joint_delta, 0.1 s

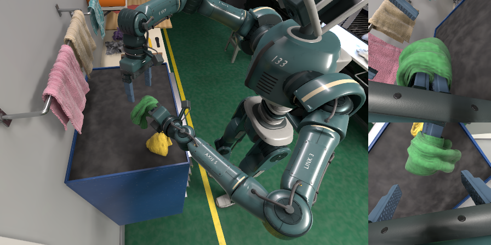R joints 113 9 -104 63 -63 83 -96, 549 -5 1204, 6 15 -99, 53 83 16, 99. L joints 77 48 -92 108 1 -2 -173, 529 16 1140, 50 -85 -16, -37 -4 -93, 4. Torso joints 502. Base. Camera 506 489 1639, -14 -60 -79, -98 18 4

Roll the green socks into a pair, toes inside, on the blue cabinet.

R494493495477518517561500 L499500501500499500499499 B500500500
